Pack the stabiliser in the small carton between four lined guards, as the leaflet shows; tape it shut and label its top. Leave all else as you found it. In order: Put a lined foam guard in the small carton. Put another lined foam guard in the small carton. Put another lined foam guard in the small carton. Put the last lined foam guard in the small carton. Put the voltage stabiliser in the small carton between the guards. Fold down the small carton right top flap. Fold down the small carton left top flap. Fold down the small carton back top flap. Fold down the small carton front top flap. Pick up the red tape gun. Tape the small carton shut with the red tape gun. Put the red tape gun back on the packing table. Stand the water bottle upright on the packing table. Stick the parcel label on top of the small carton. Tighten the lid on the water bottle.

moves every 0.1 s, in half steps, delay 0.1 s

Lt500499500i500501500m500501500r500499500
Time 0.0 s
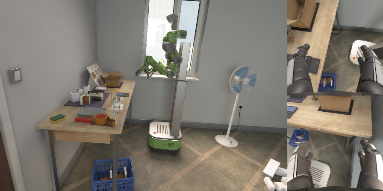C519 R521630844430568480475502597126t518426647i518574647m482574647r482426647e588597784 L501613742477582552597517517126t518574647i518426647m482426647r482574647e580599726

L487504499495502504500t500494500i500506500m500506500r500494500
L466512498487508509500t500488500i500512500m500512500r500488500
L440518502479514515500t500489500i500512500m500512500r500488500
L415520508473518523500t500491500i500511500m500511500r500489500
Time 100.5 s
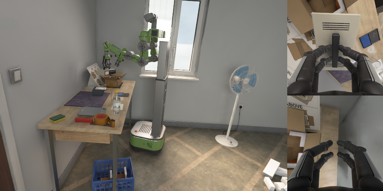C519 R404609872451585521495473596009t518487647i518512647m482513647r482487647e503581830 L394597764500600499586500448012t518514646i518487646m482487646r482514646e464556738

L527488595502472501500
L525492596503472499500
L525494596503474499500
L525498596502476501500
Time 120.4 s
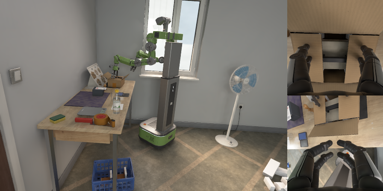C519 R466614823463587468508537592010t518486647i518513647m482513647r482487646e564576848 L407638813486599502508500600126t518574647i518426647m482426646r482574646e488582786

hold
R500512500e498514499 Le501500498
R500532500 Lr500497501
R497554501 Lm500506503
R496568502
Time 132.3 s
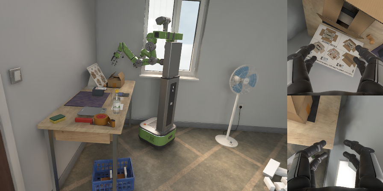C519 R472609883452587514483475595044t519470647i518530647m482530647r482470646e570583854 L404590809454588513521525406104t518560647i518440647m482440647r482560646e492582783

L501490498489526507500
L503494499493514503500
hold
hold
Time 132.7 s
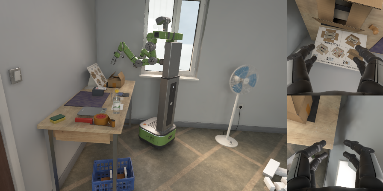C519 R472609883452587514483475595044t519470647i518530647m482530647r482470646e570583854 L404589809453587514504518402104t518560647i518440647m482440647r482560646e491582783

hold
hold
hold
R501498498
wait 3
B499501501
B498505506
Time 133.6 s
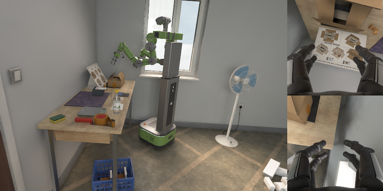C519 R471609883452587514483475595044t519470647i518530647m482530647r482470646e570583854 L404589809453587514504518402104t518560647i518440647m482440647r482560646e491582783

R504498498 B496511513
B494517521
B491522528
B488528535
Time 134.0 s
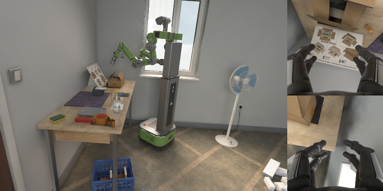C519 R468609876452587512480476595044t519470647i518530647m482530647r482470646e567583850 L403589800452587512508518402104t518560647i518440647m482440647r482560646e490582776

B486533541
B484538547
B482542553
B479547559
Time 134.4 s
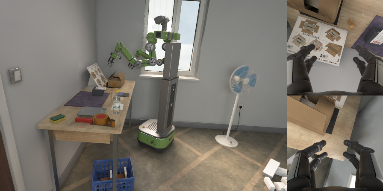C519 R455609849451587507469475592044t519470647i518530647m482530647r482470646e557583835 L399589766451587507519518404104t518560647i518440647m482440647r482560646e490582753

B477550564
B476554568
B474557572
B473559575
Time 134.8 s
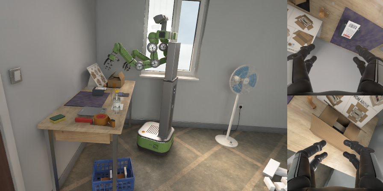C519 R440609799450587496450475583044t519470647i518530647m482530647r482470646e542583802 L403589706451587496539518410104t518560647i518440647m482440647r482560646e496582707

B471561578
B470563581
B470565582
B470565583
